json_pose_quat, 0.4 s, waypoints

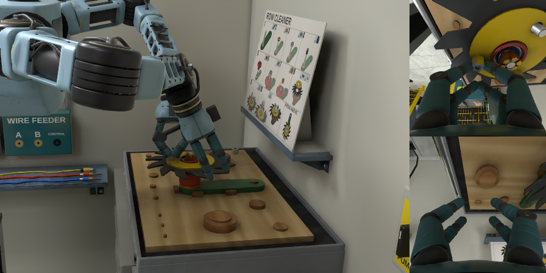R 449 -198 178, 42 0 -91, 0 100 0, 42, tips 19 -29 131, 19 29 131, -19 28 131, -19 -29 131. L 385 24 131, -5 -37 -93, 99 -14 1, 13, tips 19 15 130, 19 -14 131, -19 -4 128, -19 6 128. Base. Camera 217 -1198 563, 20 93 -30, 98 -19 4
{"right": {"position": [0.449, -0.198, 0.178], "rotation": [0.217, 0.000, 0.976, -0.001], "gripper": 0.042, "thumb": [0.019, -0.029, 0.131], "index": [0.019, 0.029, 0.131], "middle": [-0.019, 0.028, 0.131], "ring": [-0.019, -0.029, 0.131]}, "left": {"position": [0.385, 0.024, 0.131], "rotation": [0.128, 0.742, 0.643, -0.141], "gripper": 0.013, "thumb": [0.019, 0.015, 0.130], "index": [0.019, -0.014, 0.131], "middle": [-0.019, -0.004, 0.128], "ring": [-0.019, 0.006, 0.128]}, "base": [0.000, 0.000, 0.000]}

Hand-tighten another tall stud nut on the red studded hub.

{"right": {"position": [0.450, -0.198, 0.178], "rotation": [0.215, 0.003, 0.977, 0.002], "gripper": 0.041, "thumb": [0.019, -0.028, 0.131], "index": [0.019, 0.029, 0.130], "middle": [-0.019, 0.029, 0.131]}, "left": {"position": [0.382, 0.025, 0.131], "rotation": [0.104, 0.834, 0.516, -0.166], "gripper": 0.000, "thumb": [0.019, -0.002, 0.123], "index": [0.019, 0.014, 0.116], "middle": [-0.019, 0.015, 0.116], "ring": [-0.019, -0.012, 0.117]}}
